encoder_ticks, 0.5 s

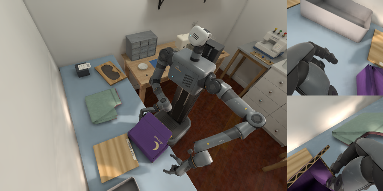R joints 11 9 -56 106 -48 -90 142, 525 -4 86, 77 31 -56, 37 -93 0, 0, tips 17 36 124, 24 53 126, 6 45 65, -13 42 58. L joints 25 90 -47 109 93 -20 64, 584 329 72, 12 -75 -65, -90 -36 25, 59, tips 17 5 124, 28 -97 125, 6 -44 75, -13 -40 66. Torso joints 602. Base. Camera 905 352 1046, -45 -43 -78, -74 67 6
2176,2148,1412,3252,1501,1027,3664,0,17,36,124,24,53,126,6,45,65,-13,42,58,2335,3072,1512,3285,3105,1824,2778,59,17,5,124,28,-97,125,6,-44,75,-13,-40,66,602,0,0,2048

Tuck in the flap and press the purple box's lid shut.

2174,2150,1411,3249,1501,1033,3668,0,17,45,121,23,46,123,6,45,65,-14,42,58,2547,2877,1517,2986,3282,1389,2618,59,17,4,124,28,-97,124,6,-44,76,-13,-40,66,605,0,0,2048
